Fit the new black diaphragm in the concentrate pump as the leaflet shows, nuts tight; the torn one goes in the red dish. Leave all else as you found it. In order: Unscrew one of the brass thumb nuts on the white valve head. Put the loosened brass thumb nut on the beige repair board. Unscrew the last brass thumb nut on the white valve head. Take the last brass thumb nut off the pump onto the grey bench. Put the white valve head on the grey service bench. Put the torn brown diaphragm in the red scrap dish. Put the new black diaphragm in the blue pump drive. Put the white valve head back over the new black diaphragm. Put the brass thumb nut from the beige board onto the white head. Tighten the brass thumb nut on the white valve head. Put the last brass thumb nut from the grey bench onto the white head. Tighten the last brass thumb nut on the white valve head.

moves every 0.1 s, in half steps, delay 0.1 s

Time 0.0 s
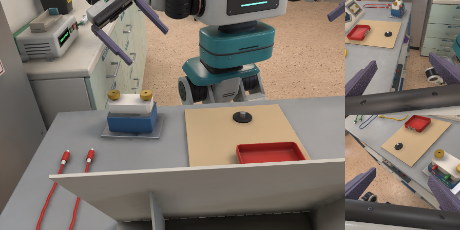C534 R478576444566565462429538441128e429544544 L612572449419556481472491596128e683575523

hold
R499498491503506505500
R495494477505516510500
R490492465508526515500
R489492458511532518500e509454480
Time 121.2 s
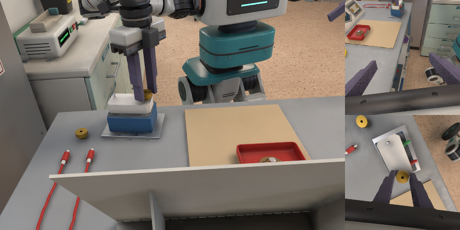C534 R477594407500600500557500582036e440550468 L612572449419556481472491596128e683575523

R498500499500398500500e499496502
R498500499500394500500
R500500500500394500500
R502502501500394500500
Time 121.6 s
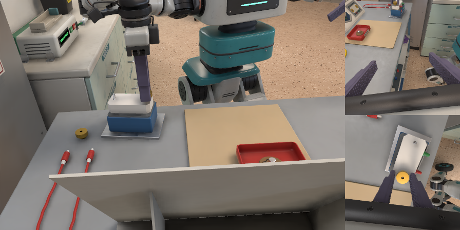C534 R477594407500600500483500598036e440550468 L612572449419556481472491596128e683575523

R500500500500394500500
R500500500500394500500
R500500500500394500500e499496504
R500500500498394499500
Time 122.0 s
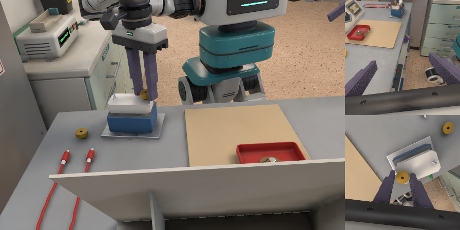C534 R477594407500600501416500555036e440551468 L612572449419556481472491596128e683575523

R500498500498392499500
R500500500500392500500
R500502500500394500500
R500500500500394500500
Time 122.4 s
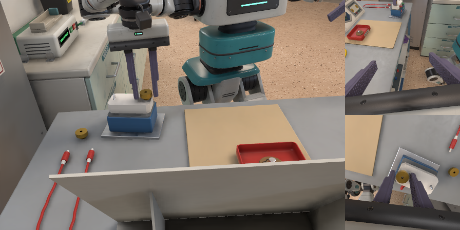C534 R477594407500600500403500475036e440551468 L612572449419556481472491596128e683575523

R500500500500394500500e499496502
R501500498500394500500
R500500500500394500500
R500500500500394500500
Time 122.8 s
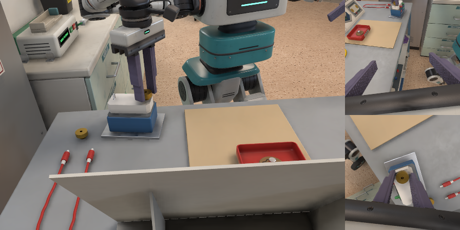C534 R477594407500600500452500412036e440551468 L612572449419556481472491596128e683575523

R500500500500394500500
R500500500500394500500
R500500500500394500500e499498502
R500500500500394500500
